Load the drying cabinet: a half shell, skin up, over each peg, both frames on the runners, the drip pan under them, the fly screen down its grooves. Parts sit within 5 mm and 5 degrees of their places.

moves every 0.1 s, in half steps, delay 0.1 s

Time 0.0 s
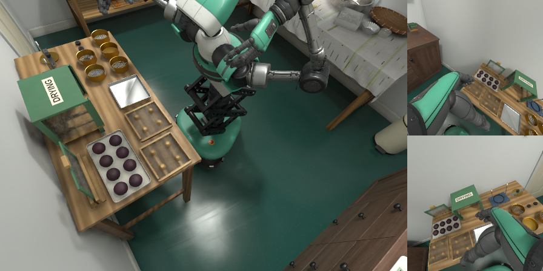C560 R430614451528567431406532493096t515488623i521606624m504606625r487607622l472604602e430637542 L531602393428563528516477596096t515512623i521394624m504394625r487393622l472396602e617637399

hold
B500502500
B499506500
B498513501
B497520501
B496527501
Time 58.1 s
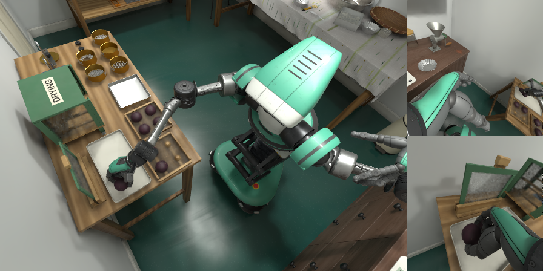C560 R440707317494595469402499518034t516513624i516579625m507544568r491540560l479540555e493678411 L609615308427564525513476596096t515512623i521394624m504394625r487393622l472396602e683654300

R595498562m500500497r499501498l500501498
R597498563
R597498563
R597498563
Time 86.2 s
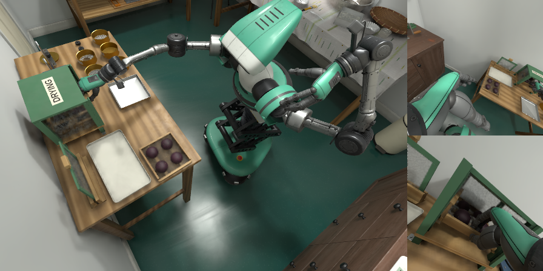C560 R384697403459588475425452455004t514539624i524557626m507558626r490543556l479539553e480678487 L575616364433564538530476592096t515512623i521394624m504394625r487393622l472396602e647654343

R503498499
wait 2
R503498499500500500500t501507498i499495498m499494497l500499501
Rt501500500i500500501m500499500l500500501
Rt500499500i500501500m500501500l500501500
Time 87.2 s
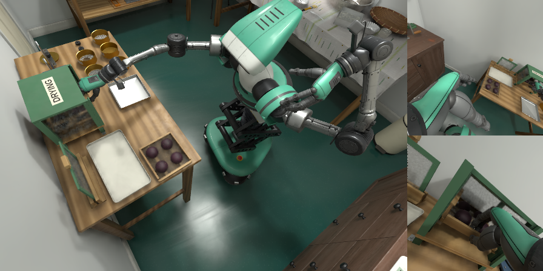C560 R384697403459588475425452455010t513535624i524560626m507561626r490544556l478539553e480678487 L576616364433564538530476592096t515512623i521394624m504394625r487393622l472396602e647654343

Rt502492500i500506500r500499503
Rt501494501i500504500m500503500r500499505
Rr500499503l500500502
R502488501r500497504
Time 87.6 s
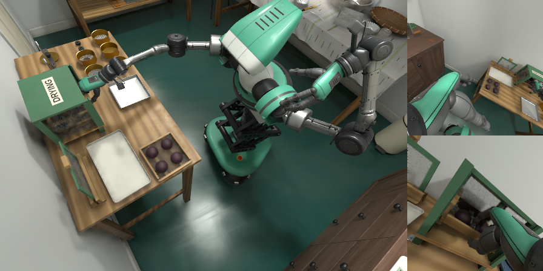C560 R384697403459588475425452455023t515528624i524565625m507566626r490542560l479539556e480678487 L575616364433564538530476592096t515512623i521394624m504394625r487393622l472396602e647654343

R504472501t500501500r500498504l500500502
R517462512r500498503
R539468528r500500502l501500502
R564482535r500500502
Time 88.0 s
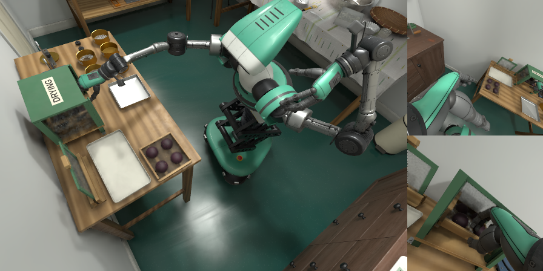C560 R389691406459588475425452455022t515528624i524566625m507566626r490539564l479539558e480677492 L575616364433564538530476592096t515512623i521394624m504394625r487393622l472396602e647654343

R584494526501498498500l500500502
R596504503504498495500r500501501
R599512475504498493500l500500501
R603516452505498491500e501492504
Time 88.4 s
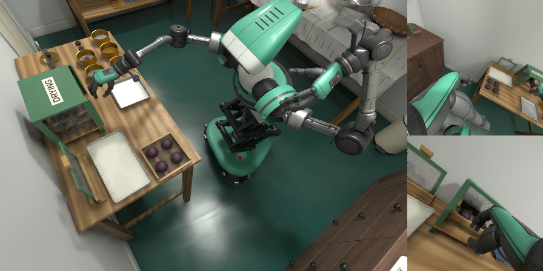C560 R405692407460589476424454454022t515528624i524566625m507566626r490540566l478539560e481677505 L575615364433564538530477592096t515512623i521394624m504394625r487393622l472396602e647654343

R603518446505496491500
R603516446505496491500
R601516446505496491500
R601516446505498491500
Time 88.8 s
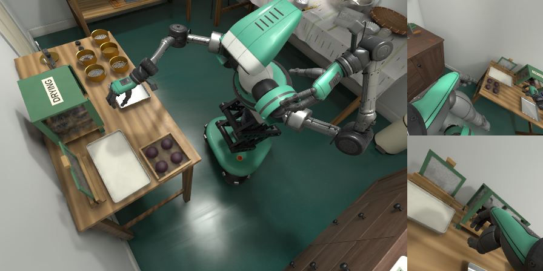C560 R426695397466591478423459451022t515528624i524566625m507566626r490540566l479539560e481676502 L575616364433564538530476592096t515512623i521394624m504394625r487393622l472396602e647654343

R602518444507498492500
R601518446507496492500
R601518446505496491500
R600518447505498491500
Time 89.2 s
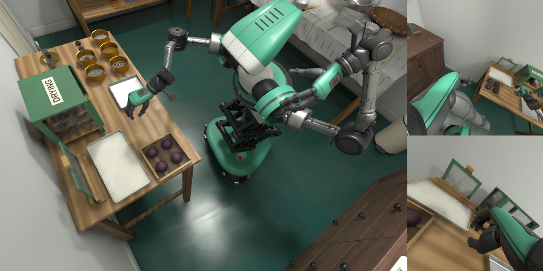C560 R449700385472594481422466448022t515528624i524566625m507566626r490540566l479539560e480676494 L575616364433564538530476592096t515512623i521394624m504394625r487393622l472396602e647654343

R601518446505498491500
R601516446505496491500
R599516445505496491500
R599518445504498493500
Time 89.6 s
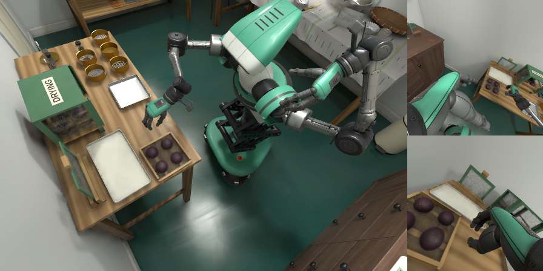C560 R467703376477596484421472446022t515528624i524566625m507566626r490540566l479539560e481675481 L575616364433564538530476592096t515512623i521394624m504394625r487393622l472396602e647654343

R601518446504498493500
R598516447504496493500
R595516450505496491500
R572512461
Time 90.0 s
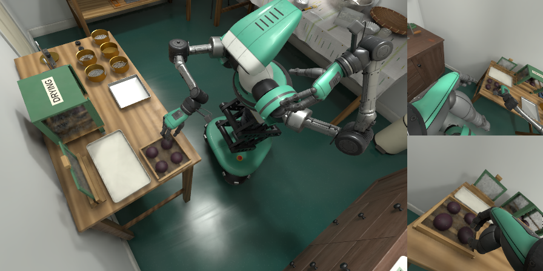C560 R487706366482597487421478443022t515528624i524566625m507566626r490540566l479539560e485675467 L575616364433564538530477592096t515512623i521394624m504394625r487393622l472396602e647654343

R538506481
hold
hold
hold
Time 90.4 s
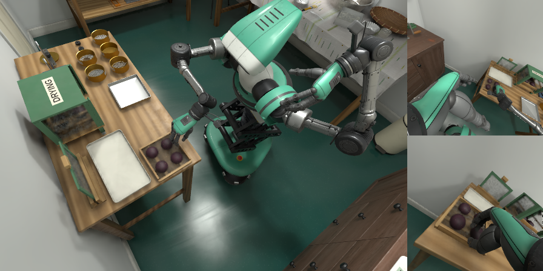C560 R491707364483598487421479443022t515528624i524566625m507566626r490540566l479539560e486675463 L575616364433564538530477592096t515512623i521394624m504394625r487393622l472396602e647654343

hold
hold
R500516500
R502534501
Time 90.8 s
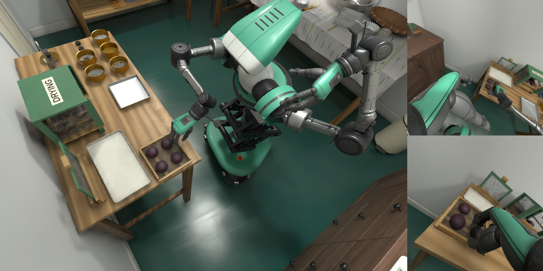C560 R491708363483598487421479443022t515528624i524566625m507566626r490540566l479539560e486675463 L576616364433564538530476592096t515512623i521394624m504394625r487393622l472396602e647654343

R501544503
R499540502
R500536500
R502530501
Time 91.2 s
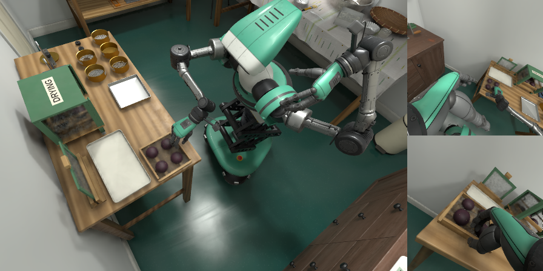C560 R491716364483598487421479443022t515528624i524566625m507566626r490540566l479539560e486678464 L575616364433564538530476592096t515512623i521394624m504394625r487393622l472396602e647654343

R502520501502498501500
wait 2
R500498500
hold
Rt500505500i500495500m500494499
hold
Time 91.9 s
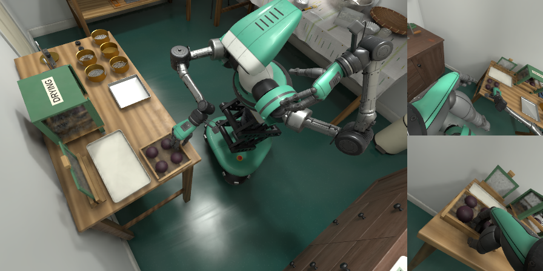C560 R491719364483598488421479442022t515529624i524565625m507565626r490540566l479539560e486679464 L575616364433564538530476592096t515512623i521394624m504394625r487393622l472396602e647654343

Ri500495500m500494500
Rt500504500i500495500m500495500
Rt500504500i500495500m500495500
Rt500504500i500495500m500495500
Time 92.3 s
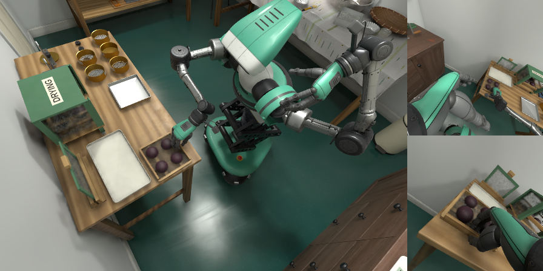C560 R491719364483598488421479442008t515535624i524558625m507557625r490540566l479539560e486679464 L575616364433564538530476592096t515512623i521394624m504394625r487393622l472396602e647654343

Ri500495500m500495500
Rt500499500i500494500m499500500
Rt501508498i499497499m499496498l500500499
Rt502517494i498494497m499493496r500500497l500500497
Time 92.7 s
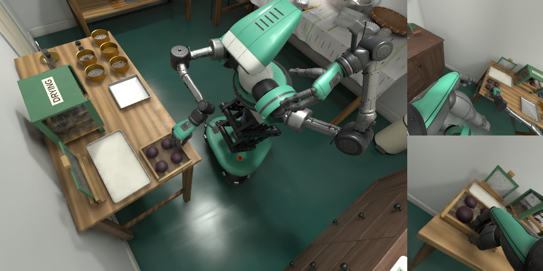C560 R491719364483598488421479442006t515534625i525555626m506556626r490540566l479539560e486679464 L576616364433564538530476592096t515512623i521394624m504394625r487393622l472396602e647654343

Rt503524491i497492496m499490495l501500497
Ri498491496r500500497
R502496501496500507500i498490496m500489495r500500497l501501498
R503494503487502519500t502521492l501501498
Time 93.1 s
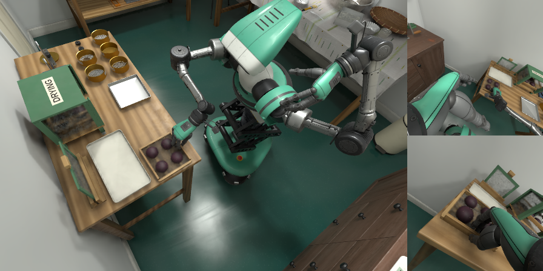C560 R491719364482597487421478442003t515537624i524555626m506555625r490540562l479539556e486679464 L575616364433564538530476592096t515512623i521394624m504394625r487393622l472396602e647654343

R505490504480500527500i497489496r500500497l500500498
R507486504476500532500m498489494r500500497l500500498
R505472504481500525500
R503450503489500515500i498488495m498488493r500501497l500501498e499486504
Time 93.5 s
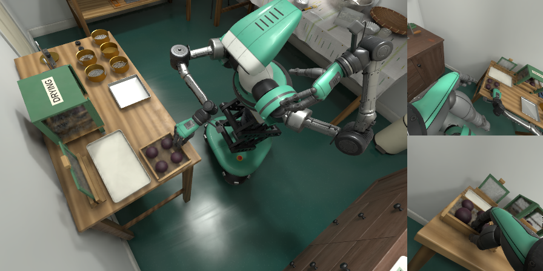C560 R492717364466591475427458446003t515538624i523556626m507556626r490540559l479540554e485678465 L575616364433564538530476592096t515512623i521394624m504394625r487393622l472396602e647654343

R495428509e496478511
R484420522
R466432539m499486493r499501499l500501499
R451450557
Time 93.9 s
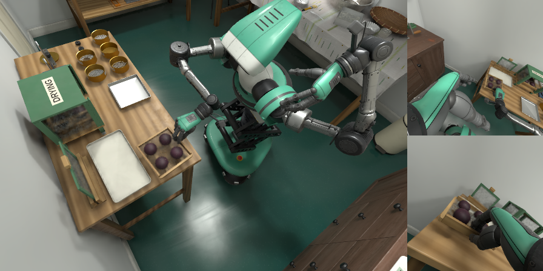C560 R489702368462589473429453448003t514538624i524555626m507557627r490541557l479541552e484673470 L576616364433564538530476592096t515512623i521394624m504394625r487393622l472396602e647654343

R438466572
R433470579497502501500t504519493m498485492r500501499l500501499
R433472579
R434474577
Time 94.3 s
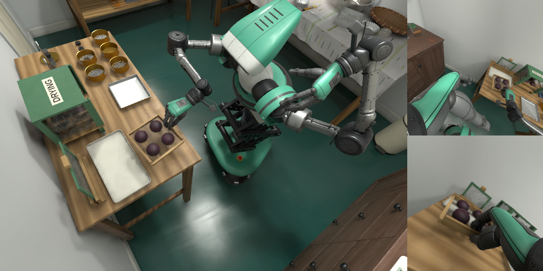C560 R477697380462588472428453448003t514538624i524556626m506557627r490542556l478542551e480672489 L575616364433564538530476592096t515512623i521394624m504394625r487393622l472396602e647654343

R434474577
R434474577
R434474577
R434472577499502502500
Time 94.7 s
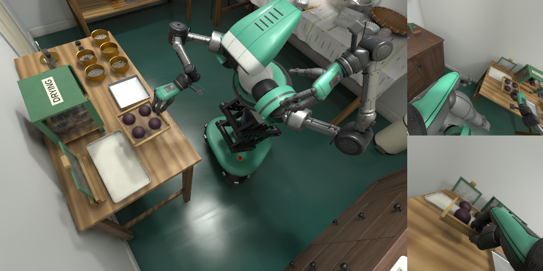C560 R462691397462588472428453449003t514538624i524556626m504556627r490542556l478542551e482672507 L575616364433564538530476592096t515512623i521394624m504394625r487393622l472396602e647654343

R433474579
R435472579
R435474579
R434472577
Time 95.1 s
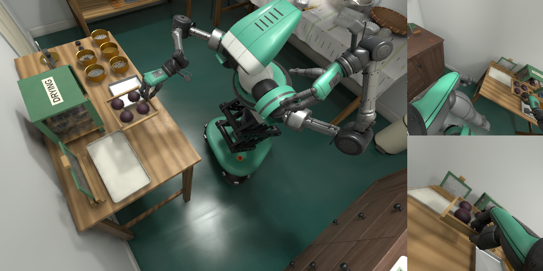C560 R450687411462588473428453449003t514538624i524556626m504556627r490542556l478542551e487673523 L575616364433564538530476592096t515512623i521394624m504394625r487393622l472396602e647654343

R434472577
R434474577
R436474577t503519493i497487495r500501500
R437474574497502501500
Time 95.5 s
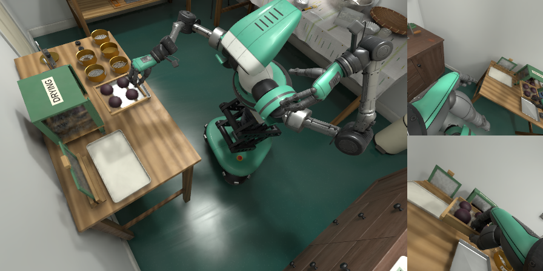C560 R437682426462588473428453449003t515538624i524556626m504556627r490542556l478542551e493674533 L575616364433564538530476592096t515512623i521394624m504394625r487393622l472396602e647654343

R451480557
R475488530m501485491
hold
hold
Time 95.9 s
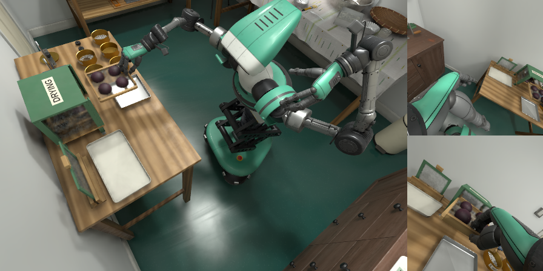C560 R428679435462588472427453450003t515538624i525556626m506556626r490543556l478542551e495674537 L575616364433564538530477592096t515512623i521394624m504394625r487393622l472396602e647654343

hold
Ri496487494m498486492
Rt501515495i497489495m498490495l501498502
hold
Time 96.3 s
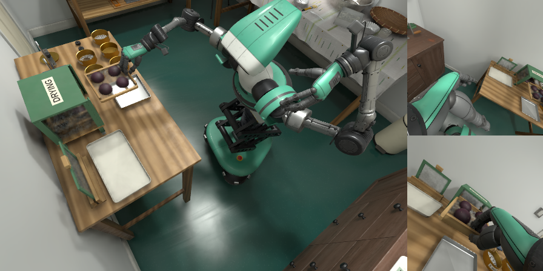C560 R428679435462588472427453450004t515537624i524555626m509556626r490543556l478542551e495674537 L575616364433564538530476592096t515512623i521394624m504394625r487393622l472396602e647654343

hold
Rl501498501
hold
Rl501499501
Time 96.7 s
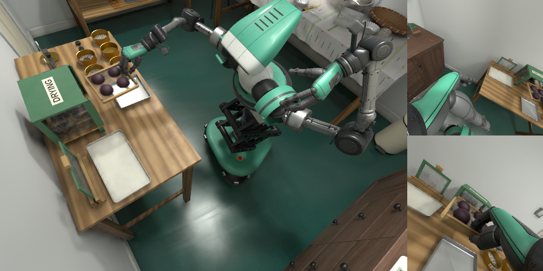C560 R428679435462588472427453450004t514537624i524555626m507557627r490543556l479539553e495674537 L575616364433564538530476592096t515512623i521394624m504394625r487393622l472396602e647654343

hold
hold
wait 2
R492500493501506504500
R482502483502512507500e484494478
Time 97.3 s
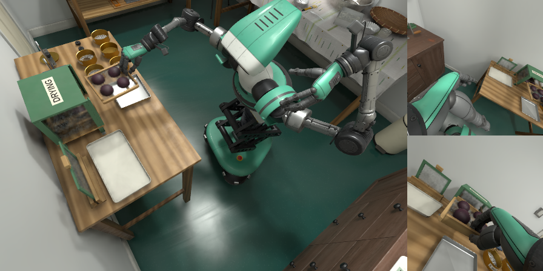C560 R428679434460588473427452451004t514537624i524555625m507557627r490543556l479539553e495674536 L575616364433564538530477592096t515512623i521394624m504394625r487393622l472396602e647654343

R476504477502514507500e479488468
R474500476500510506500e481494470
R475498481e484498473
R476500483499502502500
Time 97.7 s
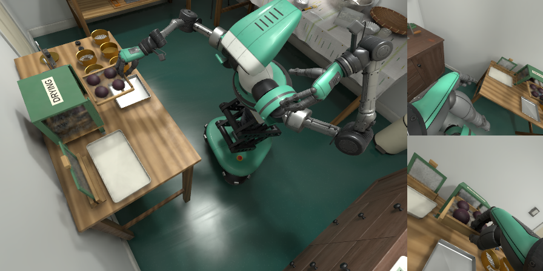C560 R423680430456587477426450455004t514537624i524555625m507557627r490543556l479539553e491673530 L575616364433564538530476592096t515512623i521394624m504394625r487393622l472396602e647654343

R483496488
R492500493
R497498497
R496496499
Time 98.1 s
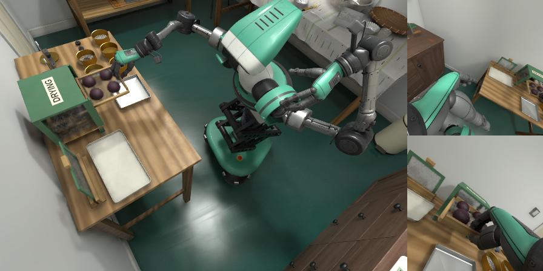C560 R420680428456587477425450456004t514537624i524555625m507557627r490543556l479539553e489673528 L575616364433564538530476592096t515512623i521394624m504394625r487393622l472396602e647654343

R498496499
hold
hold
R490496492497502501500
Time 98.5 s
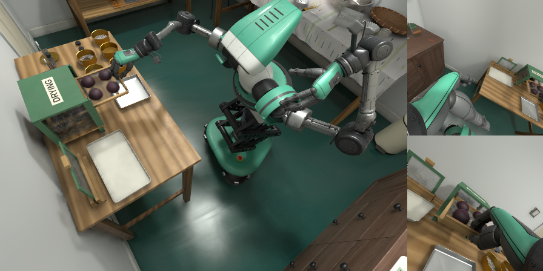C560 R420680428456587477425450456004t514537624i524555625m507557627r490543556l479539553e489673528 L575616364433564538530476592096t515512623i521394624m504394625r487393622l472396602e647654343

R477496486495504503500
R466498476
R459498471
R455498470
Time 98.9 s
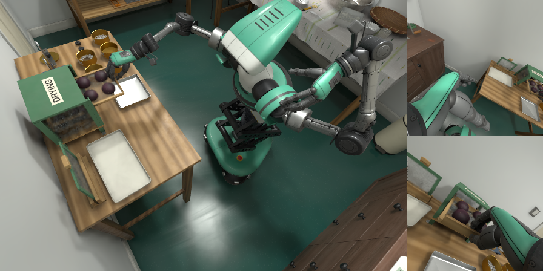C560 R414680424455586476425449458004t514537624i524555625m507557627r490543556l479539553e487673522 L575616364433564538530476592096t515512623i521394624m504394625r487393622l472396602e647654343

R457496471
R459498471
R463496473
R476498483
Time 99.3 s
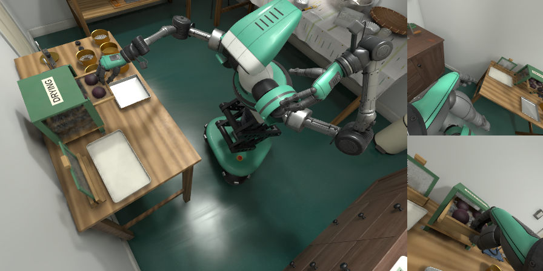C560 R405680418455586476425449458004t514537624i524555625m507557627r490543556l479539553e483672513 L575616364433564538530477592096t515512623i521394624m504394625r487393622l472396602e647654343

hold
hold
R502496501
hold
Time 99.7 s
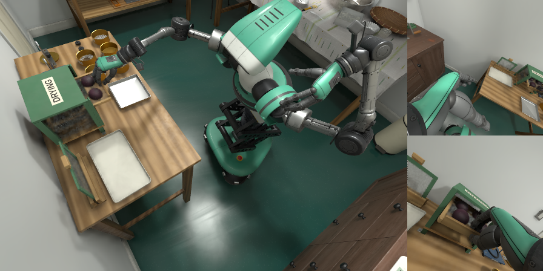C560 R404680417455586476425449458004t514537624i524555625m507557627r490543556l479539553e483672512 L575616364433564538530477592096t515512623i521394624m504394625r487393622l472396602e647654343

R491498495
R477498486499502502500
R462498474
R454498467
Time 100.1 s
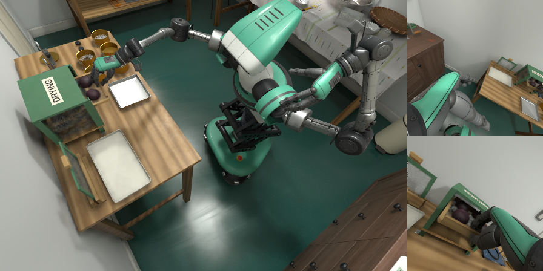C560 R398680413455586477425449459004t514537624i524555625m507557627r490543556l479539553e482672508 L575616364433564538530477592096t515512623i521394624m504394625r487393622l472396602e647654343

R455498470500500500500
R467500478501500498500
R481502487
R492504493501502498500
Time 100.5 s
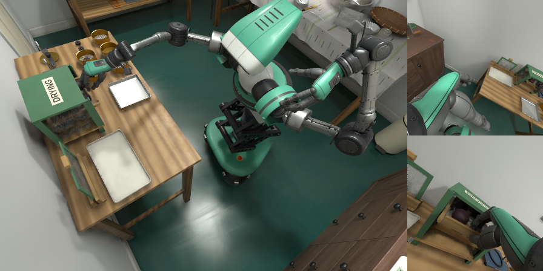C560 R393680409456587477424451458004t514537624i524555625m507557627r490543556l479539553e481671498 L575616364433564538530476592096t515512623i521394624m504394625r487393622l472396602e647654343

hold
R500500500500500500500
hold
hold
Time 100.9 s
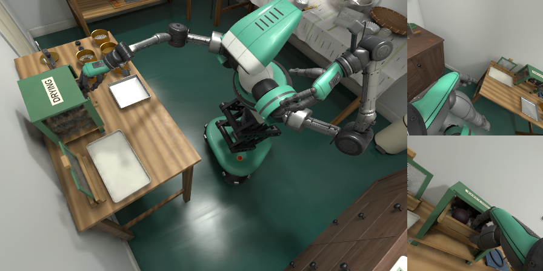C560 R392681409457587478423452458004t514537624i524555625m507557627r490543556l479539553e481671497 L575616364433564538530476592096t515512623i521394624m504394625r487393622l472396602e647654343

hold
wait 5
R500498500500498500500t501508498i499495498m499494497l500499501
Rt499500500i500499500m500499500l500500501
Rt500499500i500501500m500501500l500501500
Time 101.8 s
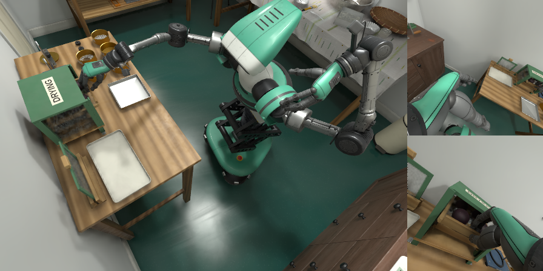C560 R392681409457588478423452457007t513535625i525556626m507558628r490543556l479539554e481671497 L575616364433564538530476592096t515512623i521394624m504394625r487393622l472396602e647654343

Rt500499500i500502500m500502500l500501500
Rt500498499i500502499m500502499
Rt500498500i500503500m500503500
Rt501494500i499506500m500506499r500498503l500500502
Rt501495500i499505500m499504499r500499503l500500503
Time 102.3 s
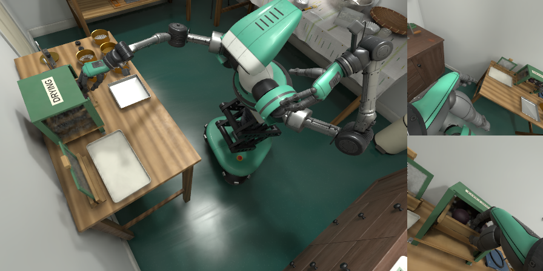C560 R392681409457587478424452457011t513534624i525559625m507561627r490543556l478539554e481671497 L575616364433564538530476592096t515512623i521394624m504394625r487393622l472396602e647654343

Rt501498500i499503500r500498506
Rt501500500m499500499l500500503
R499492502t501501500m500499499r500500504l501500502
R501478503r500500502
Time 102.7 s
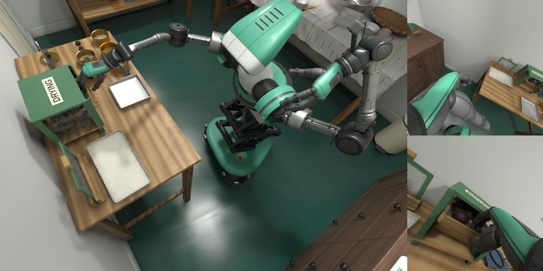C560 R392681409457587478424452457018t514530624i524563625m506564626r490541562l478539557e481671497 L575616364433564538530476592096t515512623i521394624m504394625r487393622l472396602e647654343

R509470505496498505500r500500502l501500502
R522476510491494514500
R532488519487490521500r500500502
R537496523483486526500r500499501
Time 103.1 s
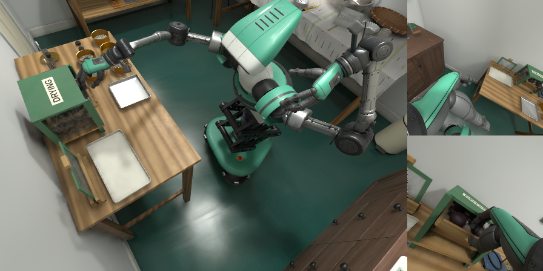C560 R395677410453584473428446458018t515531624i524563625m507563625r490541564l479539559e481672504 L576616364433564538530476592096t515512623i521394624m504394625r487393622l472396602e647654343

R533508520484486522500r500499501
R523524512489490515500r500499501
R513536505493494508500
R504542501
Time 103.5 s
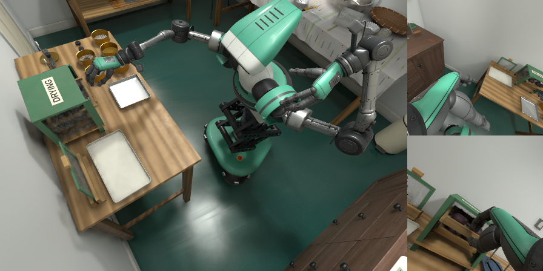C560 R400679413444574462439432458018t515531624i524563625m507563625r490540566l479539560e484678515 L576616364433564538530477592096t515512623i521394624m504394625r487393622l472396602e647654343

R500532500
R498516499
hold
hold
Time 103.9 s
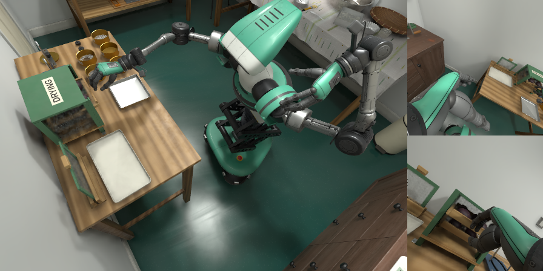C560 R400684413444573460440432459018t515531624i524563625m507563625r490540566l479539560e484681515 L575616364433564538530476592096t515512623i521394624m504394625r487393622l472396602e647654343

hold
R494500498
R488502492
R479504487
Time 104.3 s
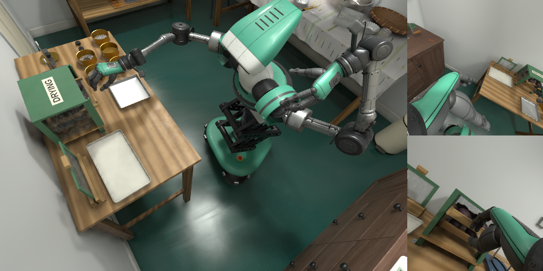C560 R399684413444573460440432459018t515531624i524563625m507563625r490540566l479539560e483681514 L575616364433564538530477592096t515512623i521394624m504394625r487393622l472396602e647654343

R474506483
R472506482
R473508480
R471510480e492494468
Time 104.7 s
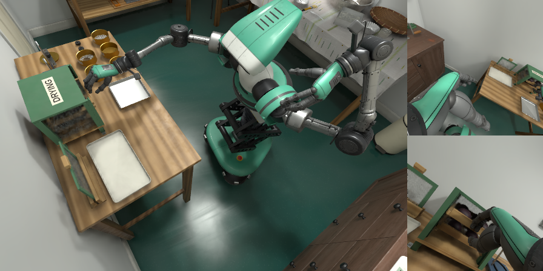C560 R393685409444573460440431459018t515531624i524563625m507563625r490540566l479539560e482680509 L576616364433564538530477592096t515512623i521394624m504394625r487393622l472396602e647654343

R473512480m500500501e494494468
R479510487
hold
hold
